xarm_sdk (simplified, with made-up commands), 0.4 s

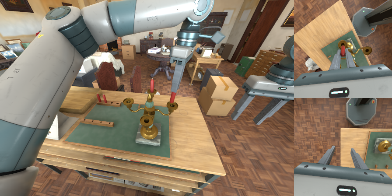R 418 -378 1147, 0 0 -100, 24 97 0, 66. L 513 -106 1224, 1 4 -100, -88 48 1, 19. Base. Camera 142 0 1445, 80 4 -60, 4 -100 0
right.set_servo_cartesian([417.8, -378.0, 1147.0, -179.9, 0.0, 166.1])
right.set_gripper_position(441)
left.set_servo_cartesian([512.6, -106.4, 1223.8, 179.4, 2.1, -118.5])
left.set_gripper_position(124)
base.move(0.0, 0.0, 0.0)

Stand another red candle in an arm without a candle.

right.set_servo_cartesian([418.2, -376.8, 1147.3, -179.8, 0.0, 166.1])
left.set_servo_cartesian([509.0, -111.4, 1211.5, 179.5, 1.9, -119.0])
left.set_gripper_position(92)
base.move(0.0, 0.2, 0.0)
